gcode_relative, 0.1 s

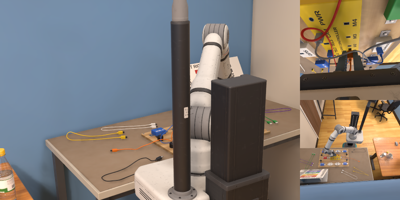R 463 -302 891, -4 55 -83, -100 -8 0, 14. Base. Camera -1044 737 1576, 85 -43 -29, -46 -89 -3

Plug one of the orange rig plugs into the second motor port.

G91 G1 X-0.3 Y-0.6 Z-3.4 A0.0 B0.0 C0.0 S0.0
